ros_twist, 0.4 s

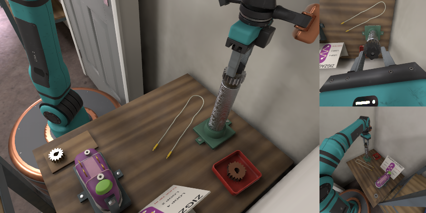R 630 305 1029, 0 0 -100, -8 100 0, 47. Camera 803 -137 1373, -46 46 -76, 69 72 2

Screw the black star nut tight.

twist: {linear: {x: 0.001, y: 0.002, z: -0.001}, angular: {x: 0.02, y: -0.01, z: 0.02}}
gripper: {position: 0.027}
